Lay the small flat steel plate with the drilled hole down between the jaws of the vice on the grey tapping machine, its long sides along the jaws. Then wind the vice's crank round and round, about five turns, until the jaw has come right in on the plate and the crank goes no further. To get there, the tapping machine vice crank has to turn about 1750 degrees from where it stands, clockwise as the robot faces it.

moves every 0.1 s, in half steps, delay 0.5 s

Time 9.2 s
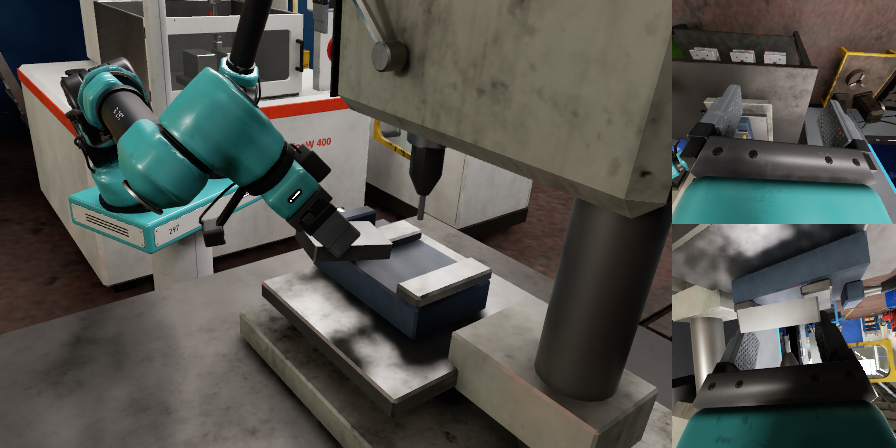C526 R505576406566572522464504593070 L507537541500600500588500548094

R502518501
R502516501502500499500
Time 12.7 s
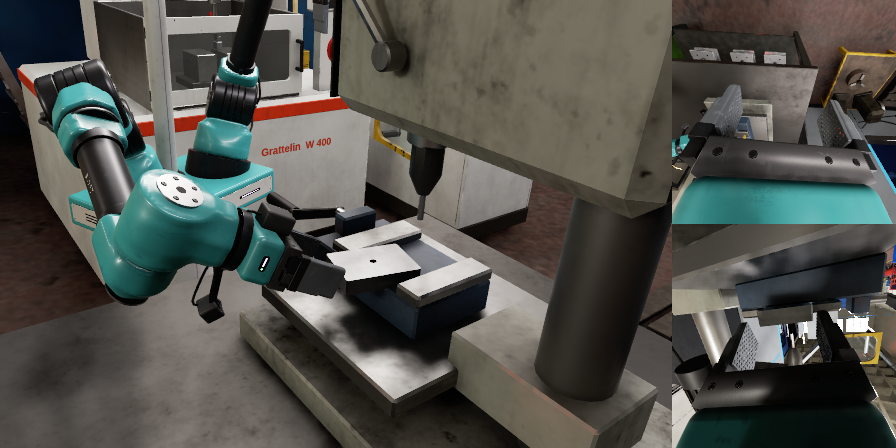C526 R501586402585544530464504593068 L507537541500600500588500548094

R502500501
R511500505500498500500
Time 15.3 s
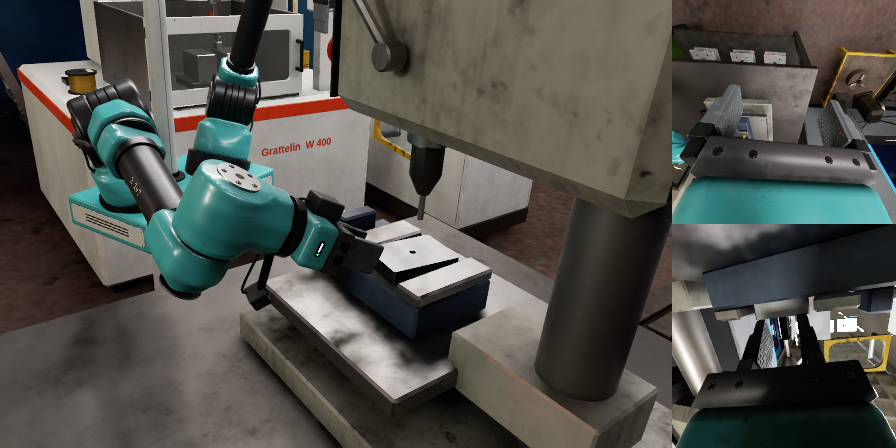C526 R512583407582544535459504591032 L507537541500600500588500548094

R473484546501536517524
R472486550502536515500
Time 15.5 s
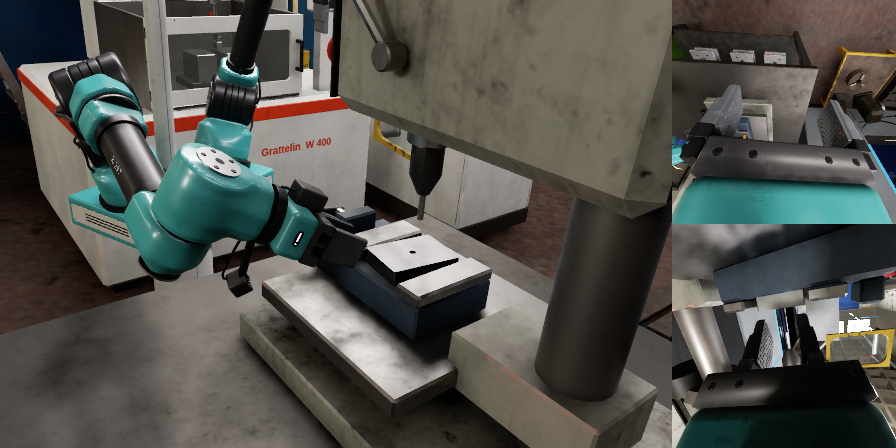C526 R509581407583546531464502593032 L507537541500600500588500548094

R472488552500534513500
R472492552500534513500
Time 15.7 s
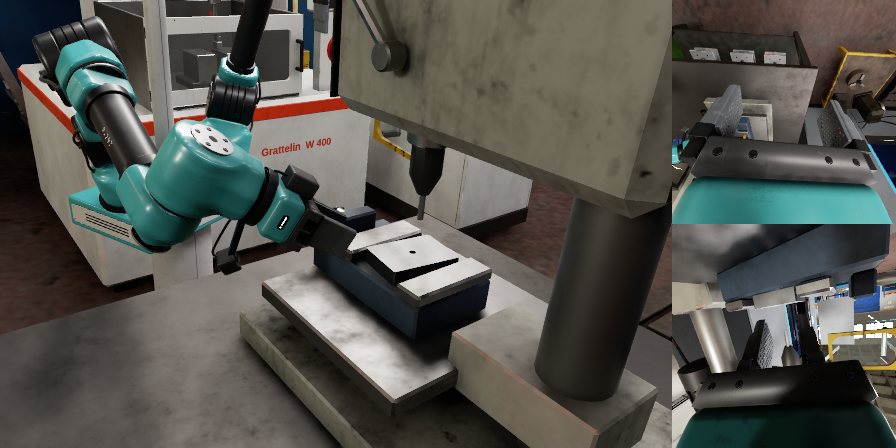C526 R505579411584551519478499598032 L507537541500600500588500548094

R471492554501536511500 L498500499
R468494555500536508500
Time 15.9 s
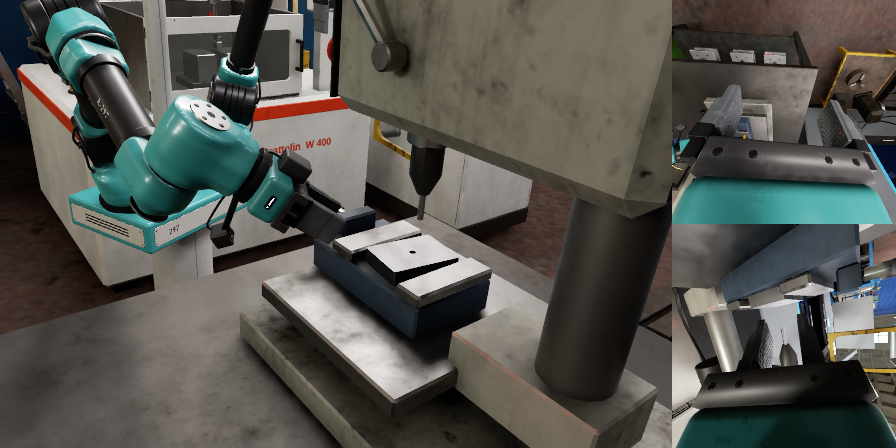C526 R503577414583555512488497599032 L507537541500600500588500548094

R466498557498536508500
R465504558498536506500
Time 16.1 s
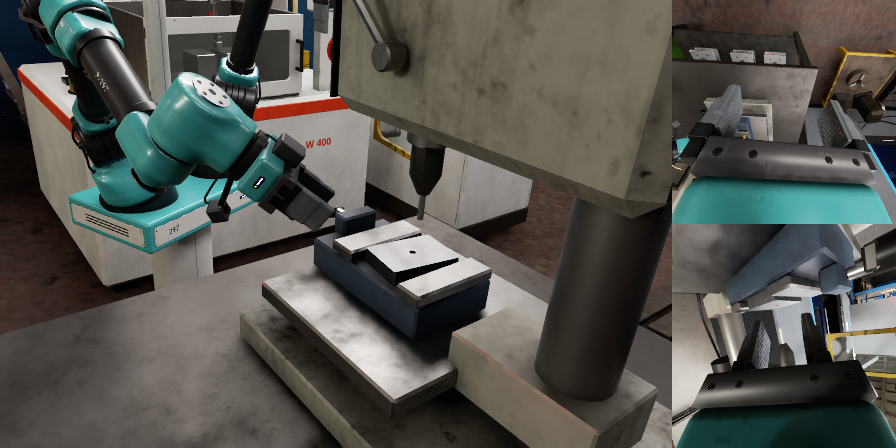C526 R499575421580560498505496600045 L507537541500600500588500548094

R466506557498536501500
R469508547498530501500
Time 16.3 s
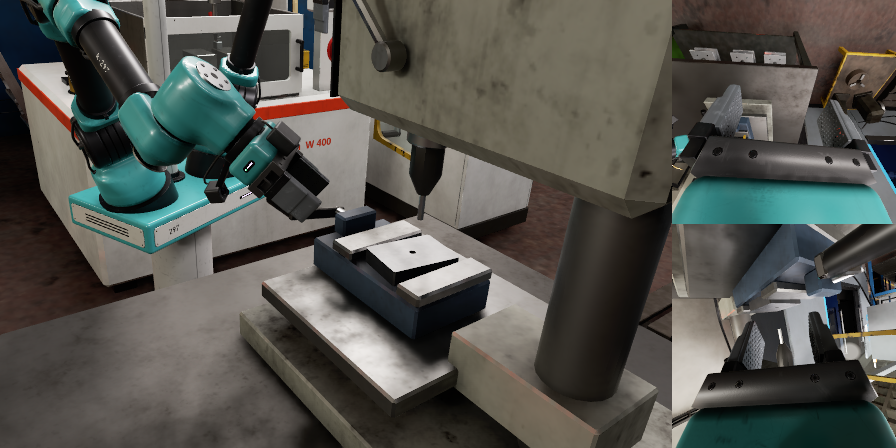C526 R496574427576563488519497598056 L507537541500600500588500548094

R472510537498524501500
R477510533496522499500
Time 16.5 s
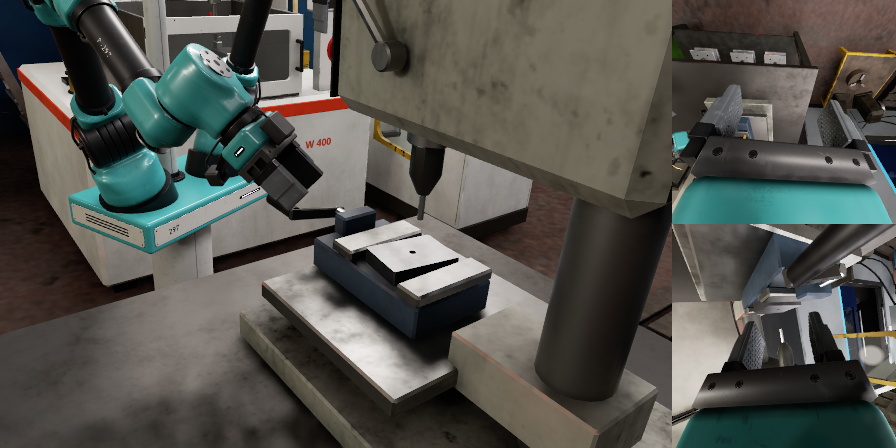C526 R492574433572565477532498595056 L507537541500600500588500548094

R475514534495524496500
R469524539495530496500
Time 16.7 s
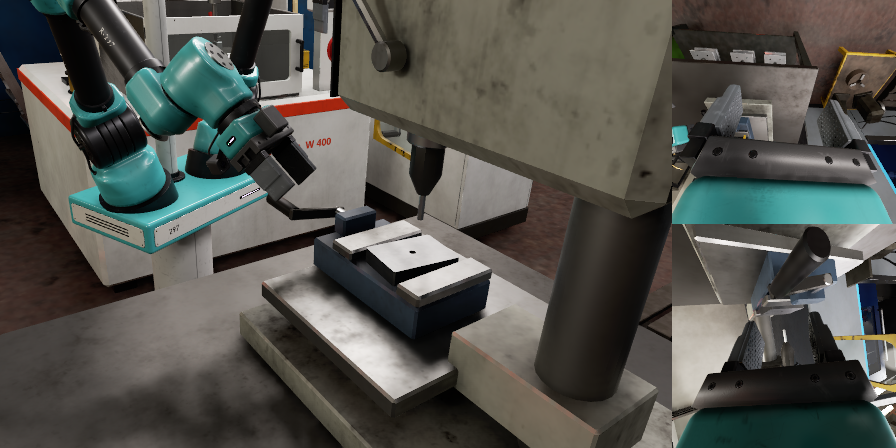C526 R489574439568566467545499589056 L507537541500600500588500548094

R472530537495534494500
R479536529494532494500
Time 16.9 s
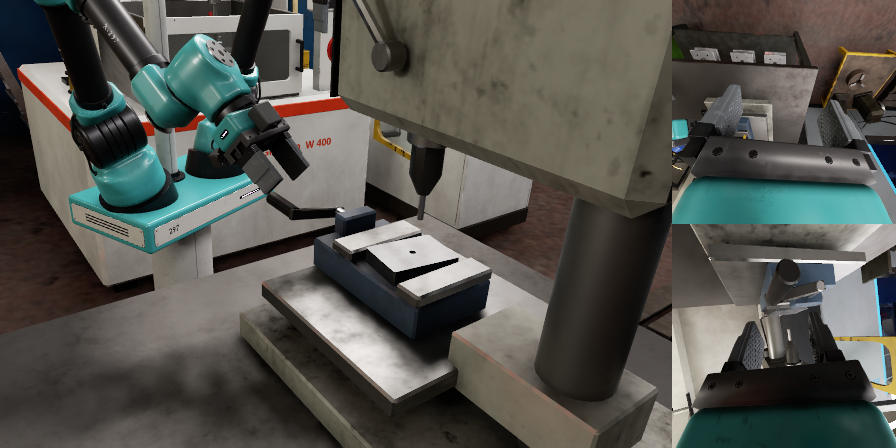C526 R485575444563566459554500584056 L507536541500600500588500548094

R490532512494526494500
R506526494495516496500
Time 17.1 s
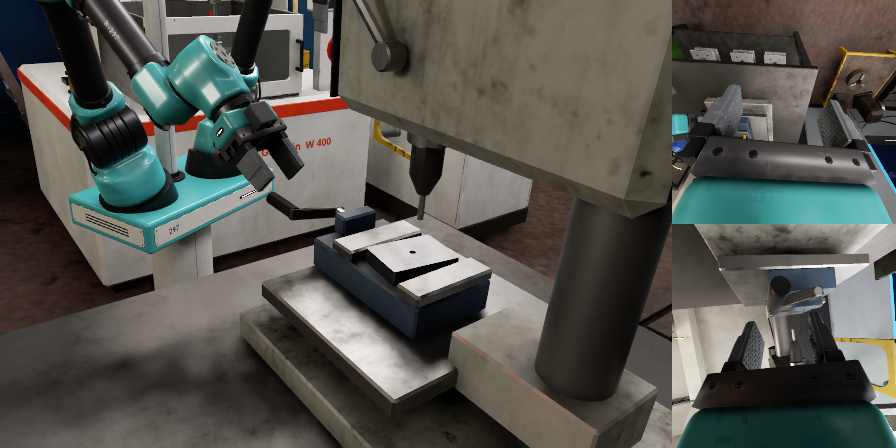C526 R483576448560564452561501579056 L507537541500600500588500548094

R519522472499508498500
R530520457
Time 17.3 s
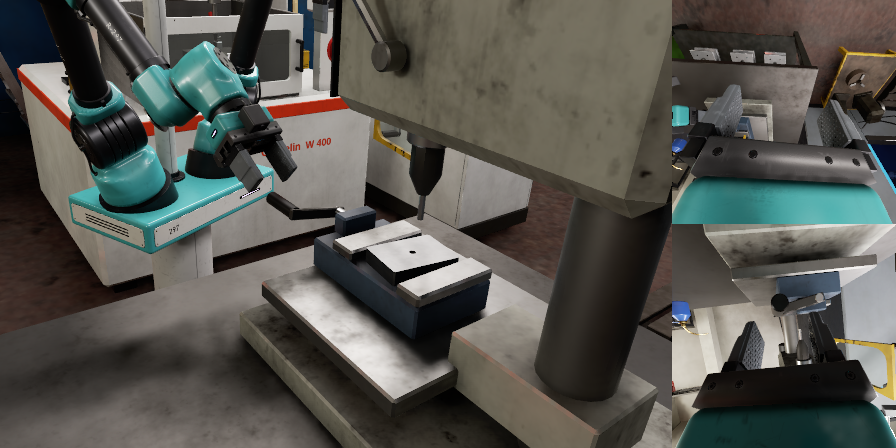C526 R480579452555562444570501571056 L507537541500600500588500548094

R531518455500502500500
R525514466
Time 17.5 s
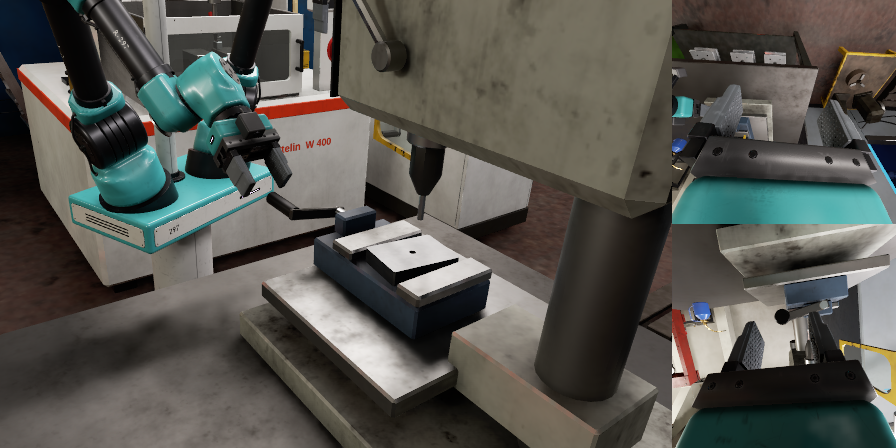C526 R477582455550559437578501563056 L507537541500600500588500548094

R515506479
hold
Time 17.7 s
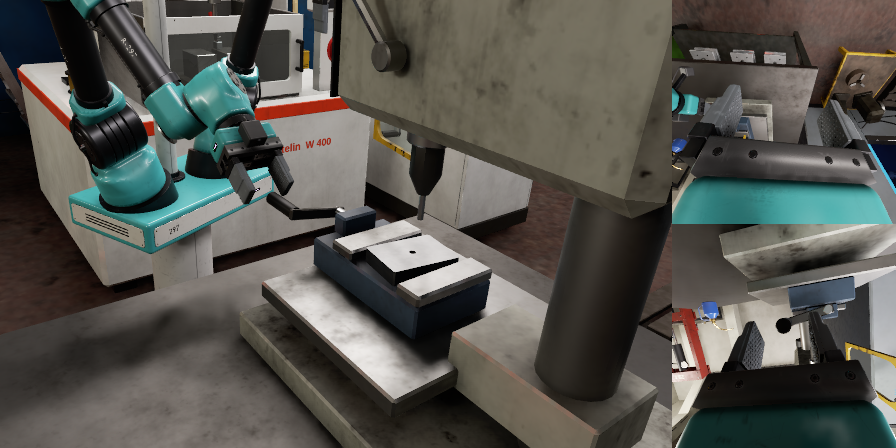C526 R479585453548557433581500559056 L507537541500600500588500548094

hold
R499500502500500500460
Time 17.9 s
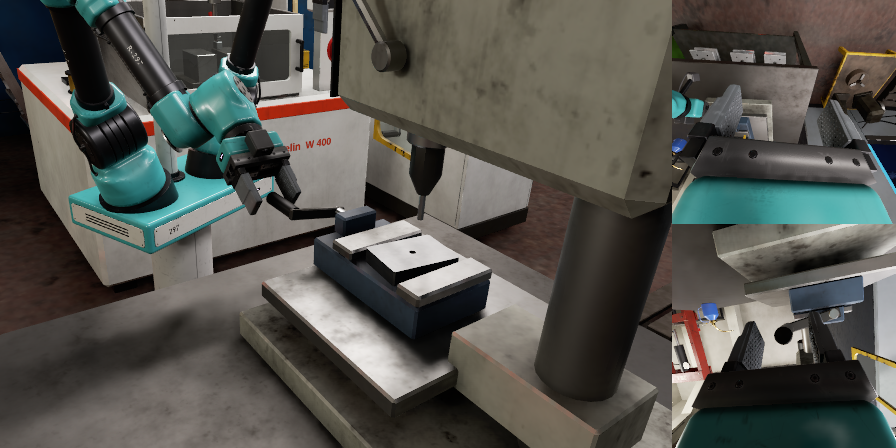C526 R482587448547557433582500558056 L507537541500600500588500548094

R500500500500500500460
R500500500500500500460
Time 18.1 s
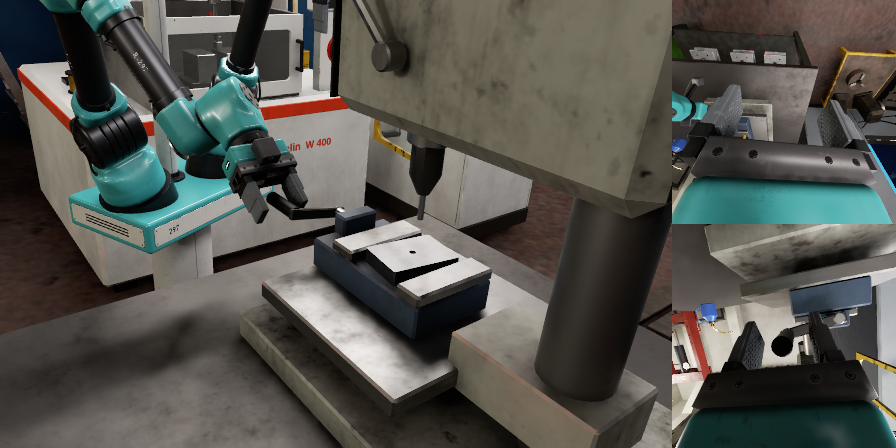C526 R485588445547557433582500557056 L507537541500600500588500548094

R500502500500500500460
hold
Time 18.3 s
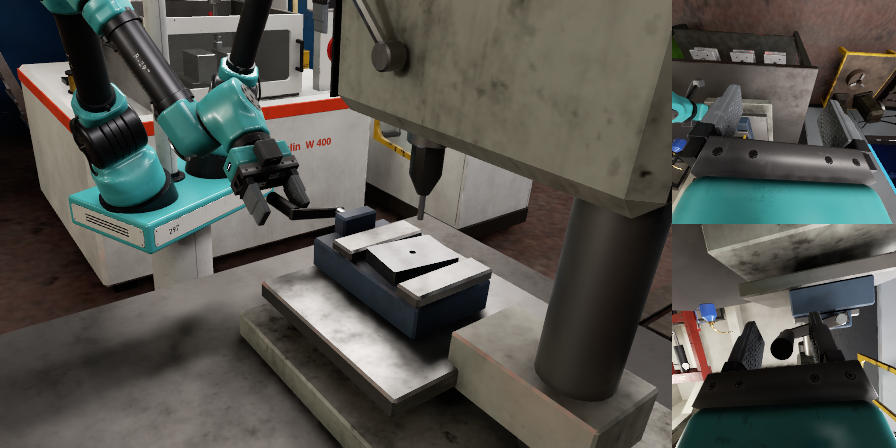C526 R485588444547557433582500557056 L507537541500600500588500548094

R500500500
hold
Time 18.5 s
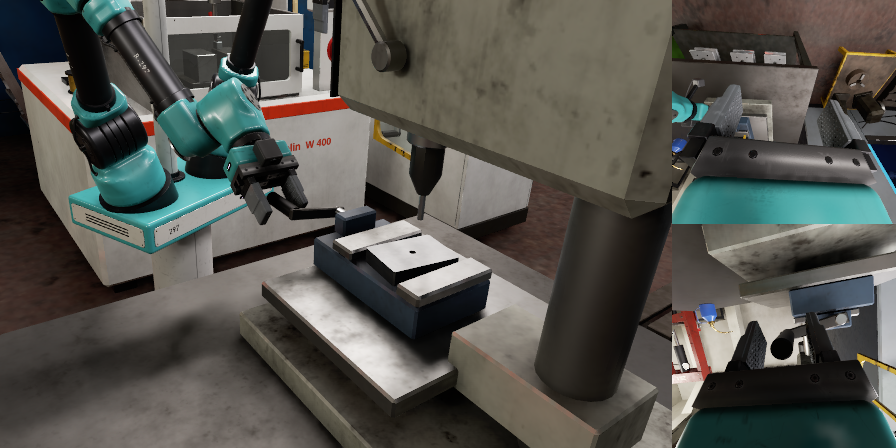C526 R485588444547557433582500557046 L507537541500600500588500548094

hold
hold
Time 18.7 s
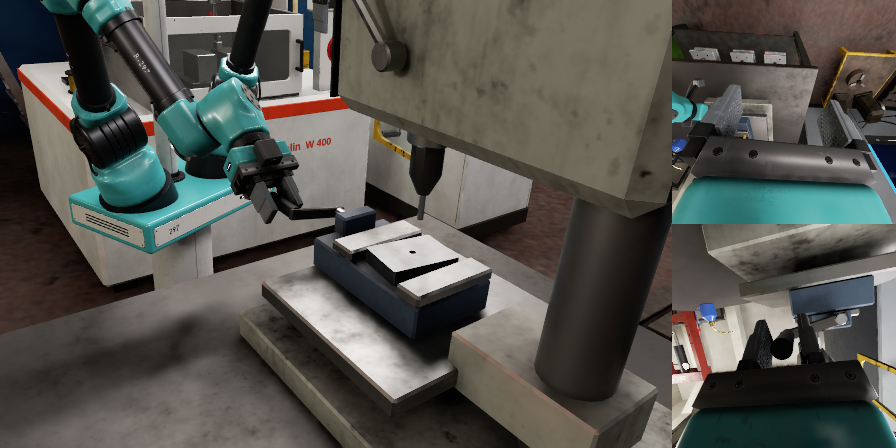C526 R485588444547557433582500557032 L507537541500600500588500548094

hold
R497516503
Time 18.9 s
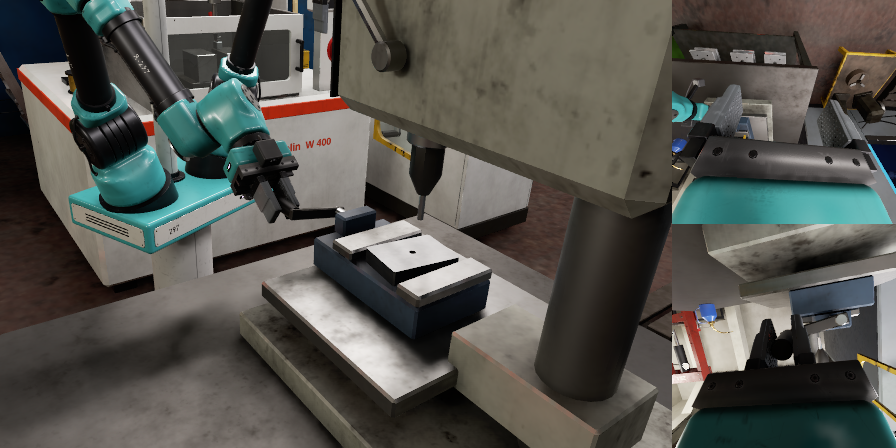C526 R485589444547557433582500557020 L507537541500600500588500548094

R496536505
R501564511
R510580516
R527592529
R544590541
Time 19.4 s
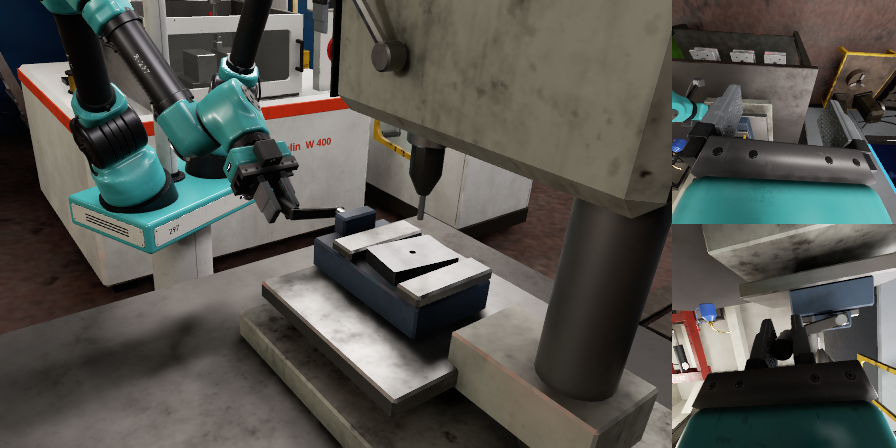C526 R485589444547557433582500557020 L507537541500600500588500548094

R560568552
R570546557
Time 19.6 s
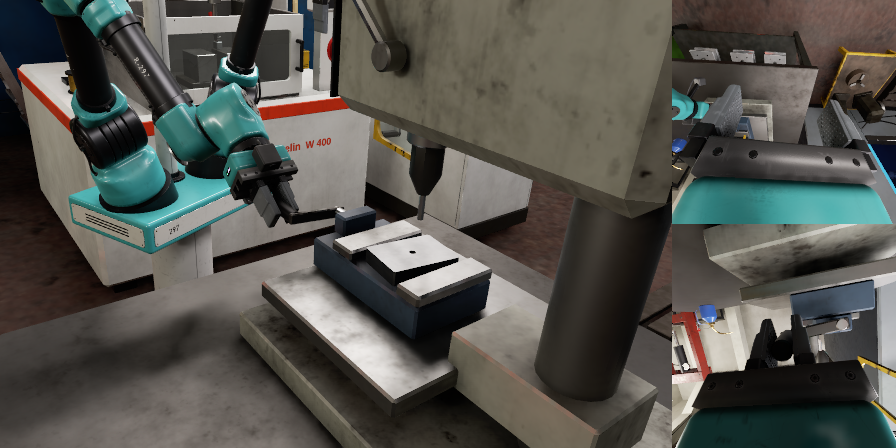C526 R485592444547557433582500558019 L507537541500600500588500548094

R576514561
R577484561
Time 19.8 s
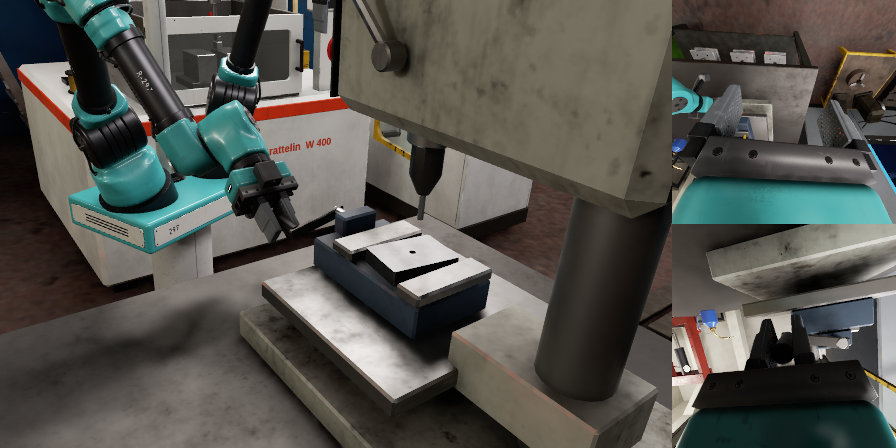C526 R486599445548556433582499558020 L507537541500600500588500548094

R568450552
R559426545
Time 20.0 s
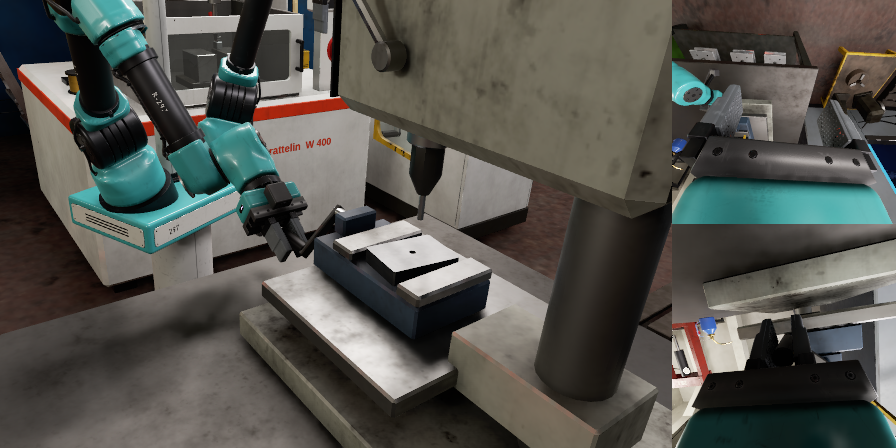C526 R490609448548556433582499558020 L507537541500600500588500548094

R541402531
R522388517
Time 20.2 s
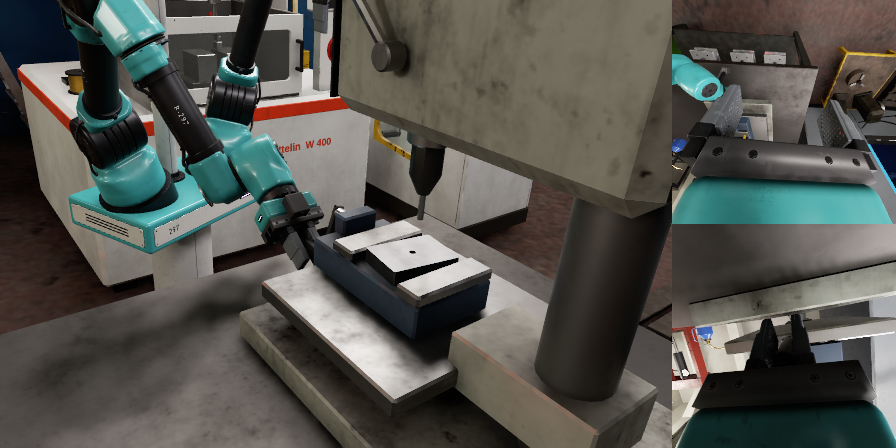C526 R498613453548557433582499558020 L507536541500600500588500548094

R498382499
R476384482 L500500500
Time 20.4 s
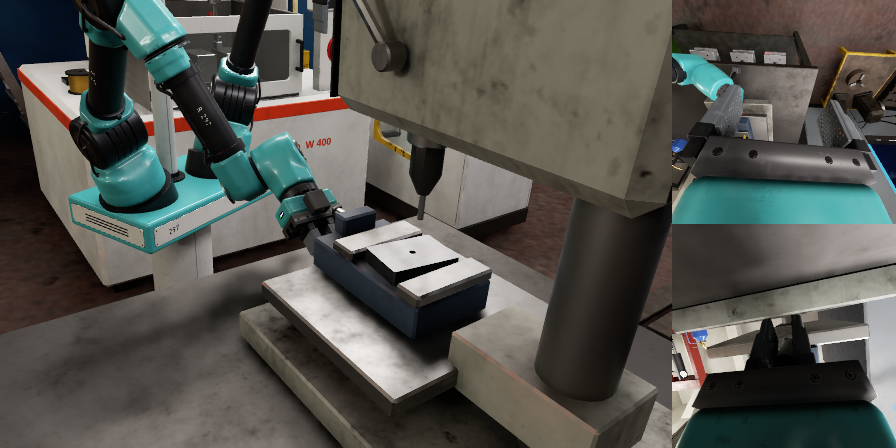C526 R506612459548557433582499558020 L507536541500600500588500548094

R456400468
R440420456
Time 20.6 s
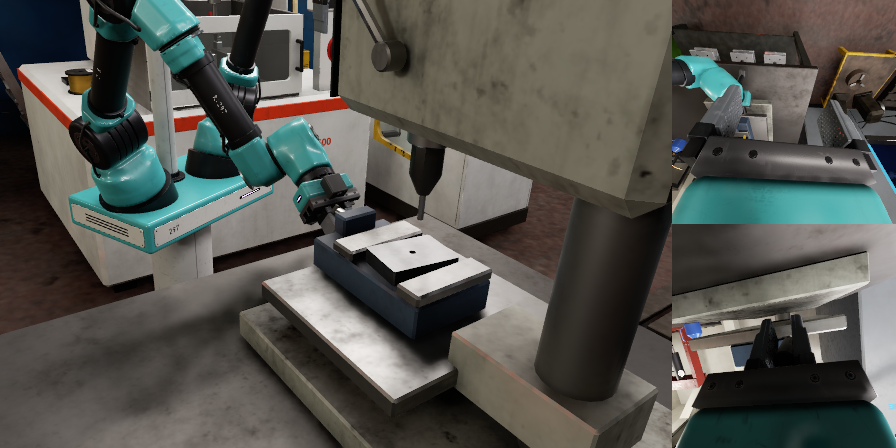C526 R512606464548558434582499558020 L507537541500600500588500548094

R426446448496500501500
R421474444
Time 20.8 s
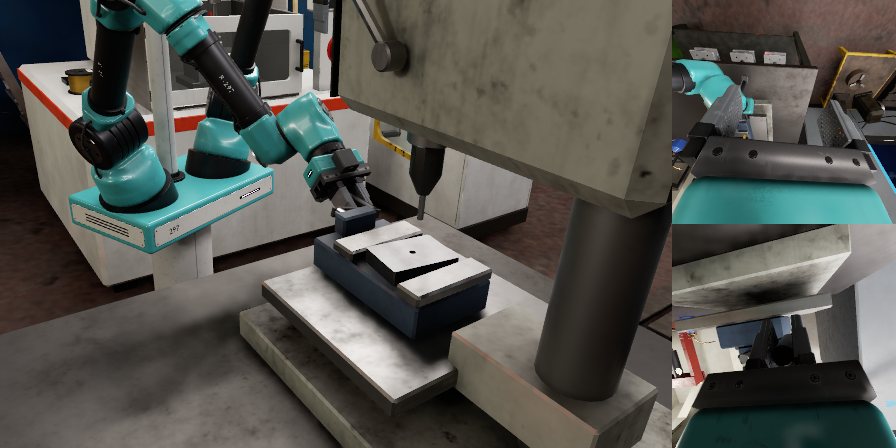C526 R515595466547558434582499558020 L507537541500600500588500548094

R417508443
R424540447
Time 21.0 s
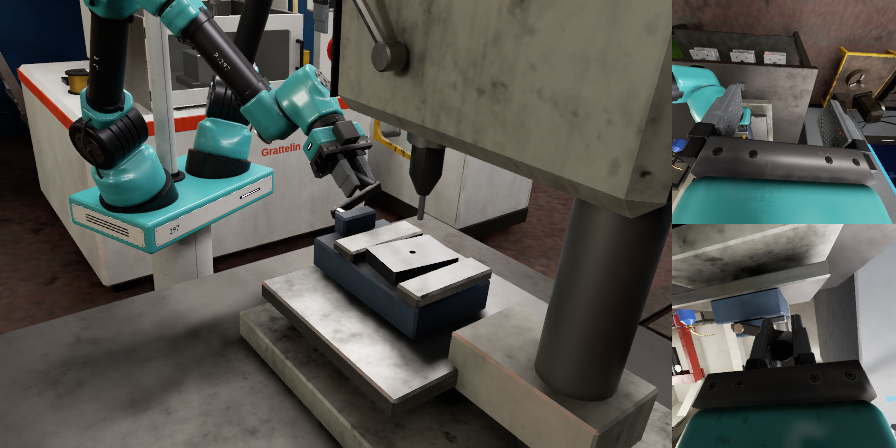C526 R513583465547558434582499557019 L507537541500600500588500548094

R432570454
R450592466499500502500
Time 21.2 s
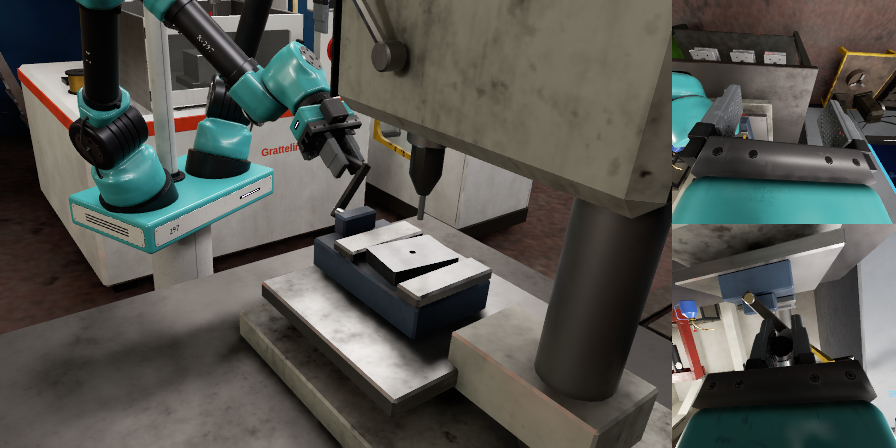C526 R509577462547558434582499557020 L507537541500600500588500548094

R470610480
R490616497
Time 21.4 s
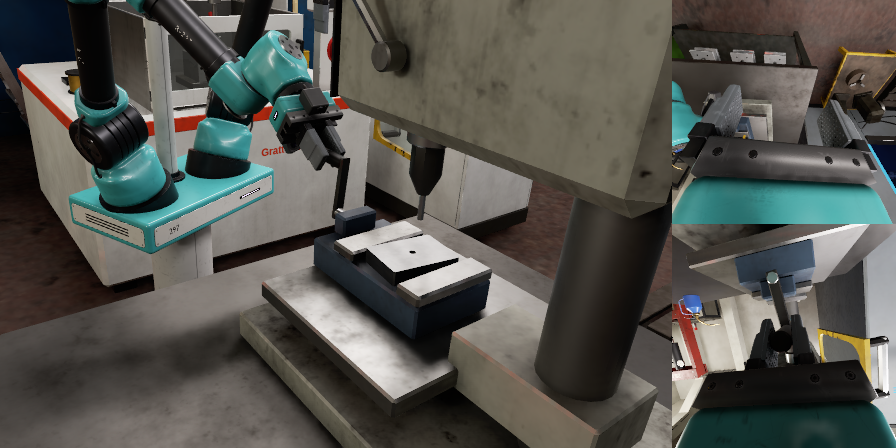C526 R499571455547557433582499557019 L507537541500600500588500548094

R514612515
R535606529 L500500500
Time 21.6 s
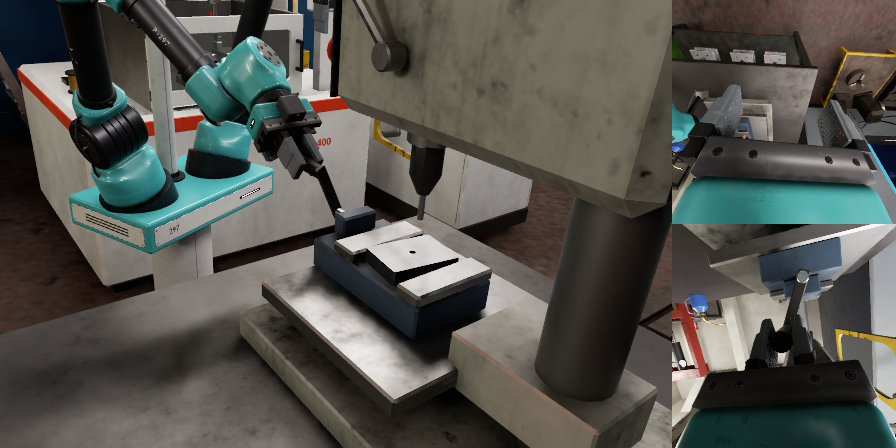C526 R491575449548557433582499557019 L507537541500600500588500548094

R554588542
R566564550
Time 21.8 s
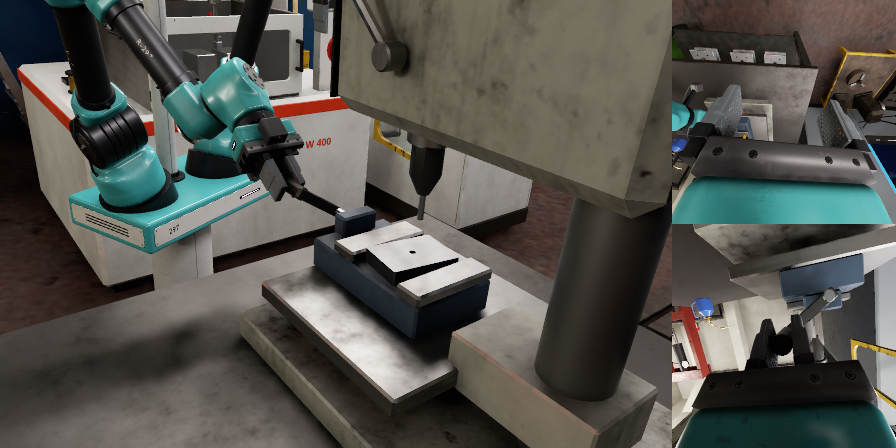C526 R486583446548556433582499558019 L507537541500600500588500548094

R575534554
R579508557
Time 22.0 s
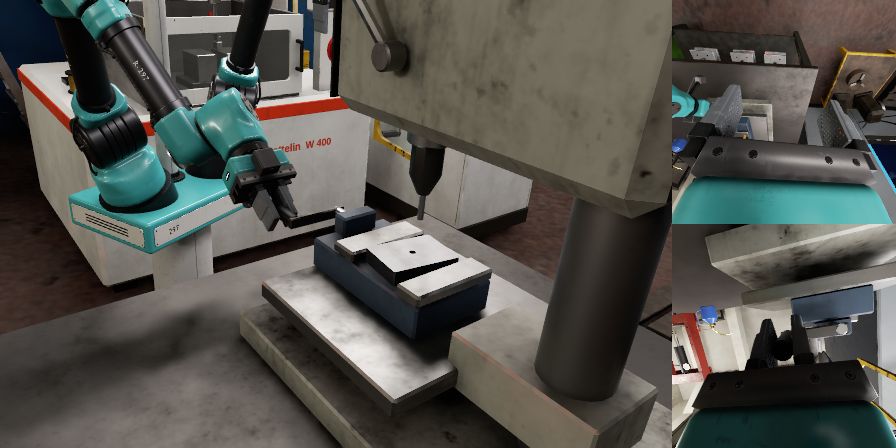C526 R484595445548556433582499558020 L507537541500600500588500548094

R575472554
R571444549
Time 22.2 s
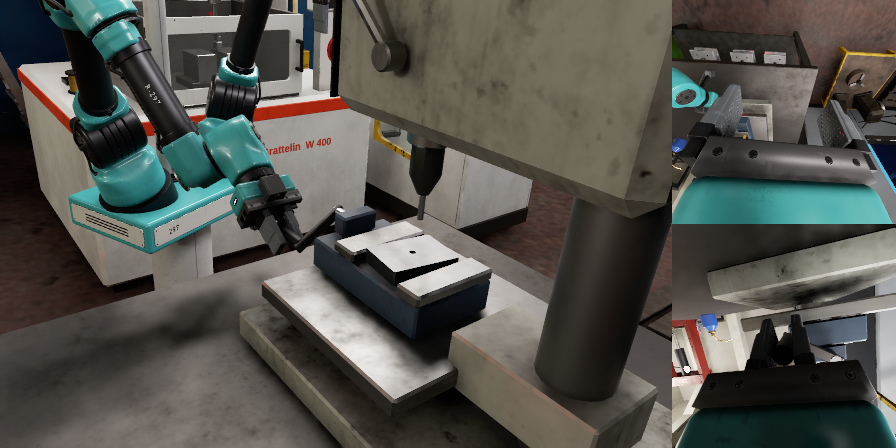C526 R488606447548556433582499558020 L507537541500600500588500548094

R555418538
R539400524
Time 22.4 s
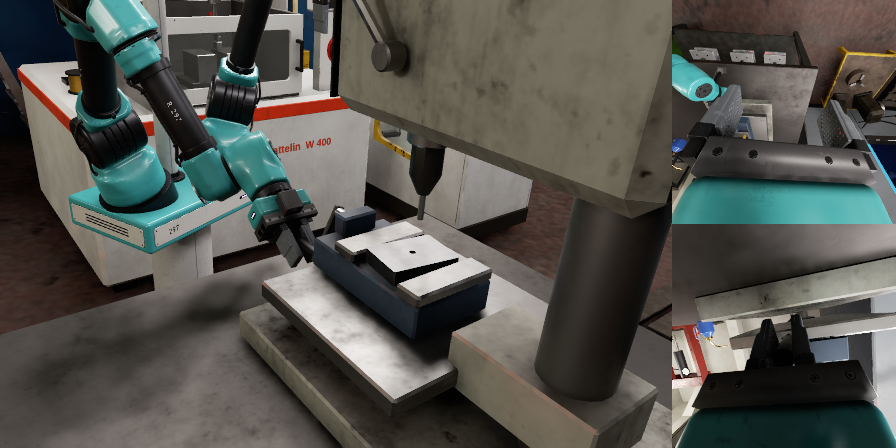C526 R495612452548556433582499558020 L507537541500600500588500548094

R516390509
R496382493
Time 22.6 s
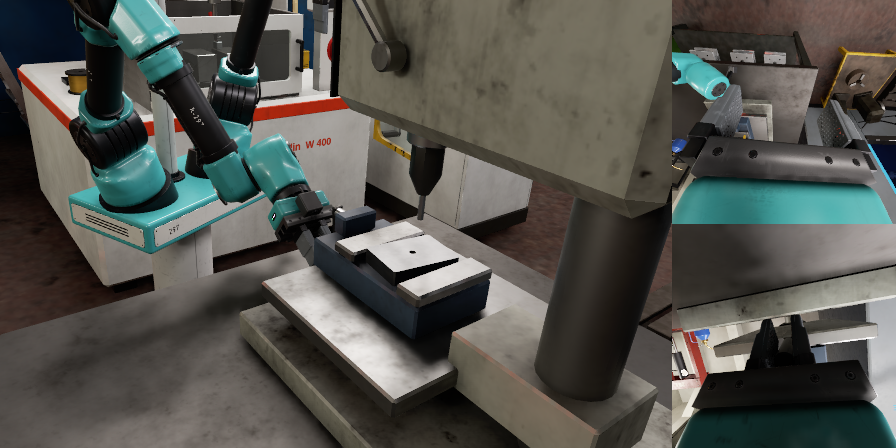C526 R501614456548557433582499557019 L507537541500600500588500548094

R470390474
R449404461 L500500500
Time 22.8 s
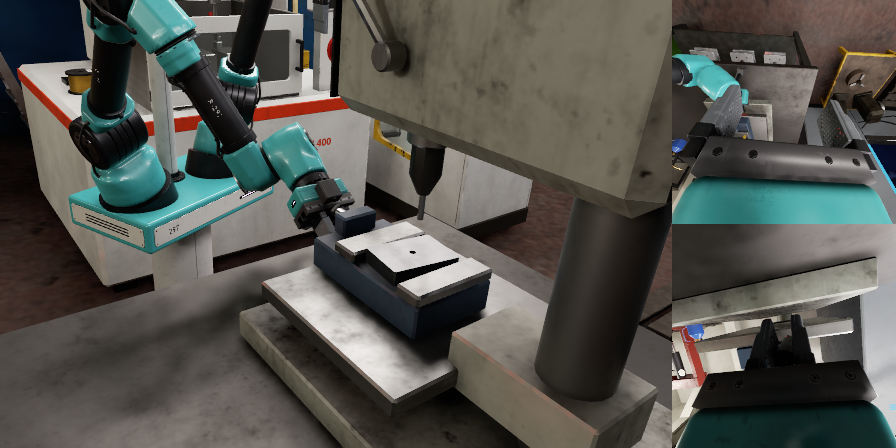C526 R510608463548557433582499558020 L507537541500600500588500548094

R434434450
R423458443
